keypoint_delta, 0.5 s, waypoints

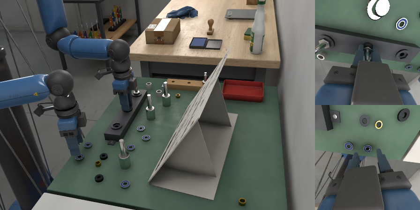R -297 614 750, 0 100 0, 7 0 -100, 50. L -157 621 979, 0 100 0, -27 0 -96, 23. Base. Camera 669, -4 54 84, 100 7 0

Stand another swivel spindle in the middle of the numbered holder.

R500500500501500500500500500 L500501500496501485504500514 B500500500
